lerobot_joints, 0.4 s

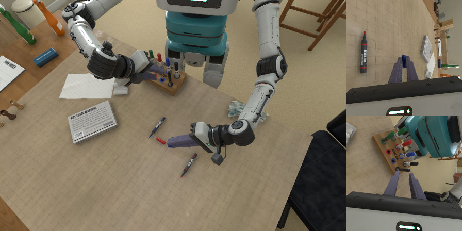R joints 89 29 -78 77 126 -106 22, 403 -87 1041, -55 31 -78, -40 72 57, 32. L joints 59 18 -42 55 93 -72 15, 631 21 940, 12 -82 -56, -10 -58 81, 13. Torso joints 368. Camera 815 112 1598, -41 -16 -90, -23 97 -7
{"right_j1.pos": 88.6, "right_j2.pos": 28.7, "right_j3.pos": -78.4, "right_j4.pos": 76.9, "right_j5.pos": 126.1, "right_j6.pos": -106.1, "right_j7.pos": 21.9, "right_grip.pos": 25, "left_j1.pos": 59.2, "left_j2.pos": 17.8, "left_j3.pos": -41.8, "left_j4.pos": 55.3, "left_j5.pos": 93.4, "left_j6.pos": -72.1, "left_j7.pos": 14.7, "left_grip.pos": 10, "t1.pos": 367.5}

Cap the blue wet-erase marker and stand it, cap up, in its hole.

{"right_j1.pos": 91.1, "right_j2.pos": 21.3, "right_j3.pos": -79.8, "right_j4.pos": 65.3, "right_j5.pos": 117.8, "right_j6.pos": -108.2, "right_j7.pos": -23.0, "right_grip.pos": 25, "left_j1.pos": 57.3, "left_j2.pos": 17.1, "left_j3.pos": -40.0, "left_j4.pos": 55.0, "left_j5.pos": 96.0, "left_j6.pos": -71.7, "left_j7.pos": 14.0, "left_grip.pos": 0, "t1.pos": 368.0}
